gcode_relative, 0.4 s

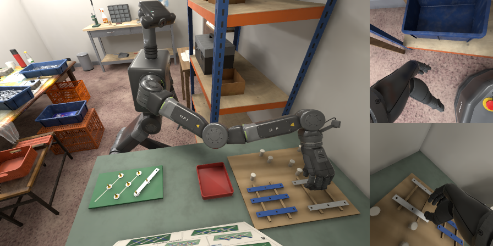R 631 -522 909, 0 0 -100, 20 -98 -1, 25, tips 15 27 125, 21 67 125, 4 67 126, -13 68 121, -27 69 110. L 104 400 347, -27 -48 -84, -57 -62 54, 96, tips 15 12 123, 21 -106 124, 4 -106 125, -13 -107 122, -28 -104 102. Base. Camera 218 -848 1472, -5 76 -65, 100 1 -6

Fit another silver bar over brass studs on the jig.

T1 G91 G1 X-2.6 Y0.5 Z2.2
T2 G91 G1 X-1.0 Y0.3 Z0.0
M100 (base) 17.7 -3.5 1.6
